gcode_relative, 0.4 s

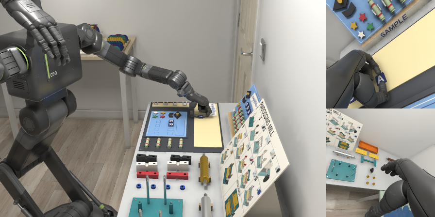R 426 -407 548, -1 0 -100, 100 0 -1, 96, tips 15 -12 123, 21 106 124, 4 106 125, -13 107 122, -28 104 102. L 516 423 0, 4 2 -100, -93 -38 -5, 10, tips 17 -29 107, 18 -63 109, 7 -43 67, -10 -42 60, -22 -40 54. Base. Camera 1080 -1048 818, -42 80 -44, 89 45 -2

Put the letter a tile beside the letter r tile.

T1 G91 G1 X0.2 Y0.3 Z0.0
T2 G91 G1 X-6.5 Y-12.1 Z16.6 A0.0 B0.0 C0.0 S0.0
T2 M100 (thumb) -0.3 -3.0 -0.9
T2 M100 (index) 0.1 2.1 -1.0
T2 M100 (middle) 0.0 -1.0 -2.0
T2 M100 (ring) 0.1 -0.9 -2.0
T2 M100 (little) -0.3 -1.0 -0.8
